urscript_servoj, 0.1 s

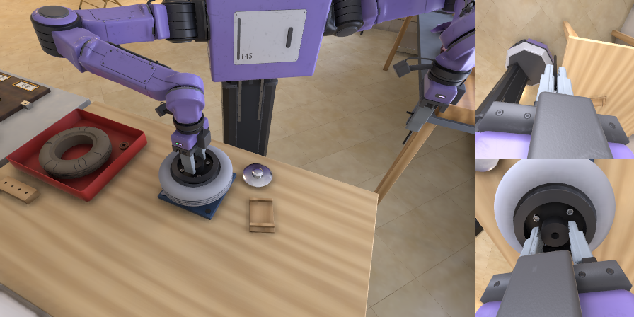R joints 110 69 63 130 -61 -95 31, 387 -238 110, 0 0 -100, 84 -54 0, 43. L joints 137 67 52 116 -38 -108 133, 441 300 227, 0 0 -100, 83 -56 0, 8. Torso joints 712. Base. Camera 872 -207 637, -67 12 -73, 15 99 2
servoj([1.9271, 1.2023, 1.1000, 2.2763, -1.0635, -1.6586, 0.5402]) # right
rq_move(137) # right
servoj([2.3965, 1.1707, 0.9034, 2.0170, -0.6574, -1.8829, 2.3145]) # left
rq_move(233) # left
set_torso([0.712])
set_base([0.000, 0.000, 0.0000])

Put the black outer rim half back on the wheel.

servoj([1.9039, 1.2004, 1.0871, 2.2744, -1.1032, -1.6301, 0.5319]) # right
rq_move(164) # right
rq_move(255) # left
set_base([0.000, 0.000, -0.0001])
